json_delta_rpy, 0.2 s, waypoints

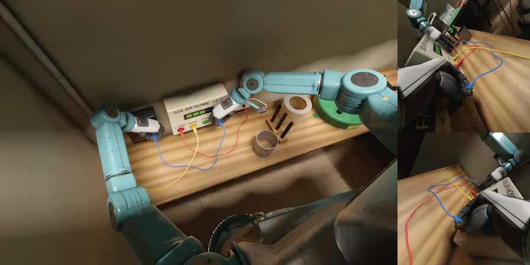R 524 43 126, 11 4 -99, -10 99 3, 10, tips 16 31 124, 22 57 126, 4 57 126. L 535 312 125, 11 -2 -99, 1 100 -2, 10, tips 16 -33 124, 21 -59 125, 6 -58 125. Base. Camera 118 229 821, 48 -11 -87, -27 -96 -3

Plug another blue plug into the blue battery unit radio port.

{"right": {"position": {"x": 6.9, "y": -3.4, "z": -3.3}, "rotation": {"roll": -0.1, "pitch": -0.4, "yaw": -0.4}, "grip": 0.01, "thumb": {"thumb_x": 2.9, "thumb_y": 38.4, "thumb_z": -19.0}, "index": {"index_x": -2.5, "index_y": -28.0, "index_z": -15.0}, "middle": {"middle_x": 0.4, "middle_y": -14.3, "middle_z": -7.3}}, "left": {"position": {"x": 4.1, "y": -0.1, "z": -0.9}, "rotation": {"roll": 0.0, "pitch": -0.2, "yaw": 0.1}, "grip": 0.00, "thumb": {"thumb_x": 2.0, "thumb_y": -38.0, "thumb_z": -19.0}, "index": {"index_x": -1.1, "index_y": 26.0, "index_z": -13.0}, "middle": {"middle_x": -1.0, "middle_y": 16.0, "middle_z": -9.0}}, "base": {"forward": -0.2, "left": -0.1, "turn_left": 0.0}}
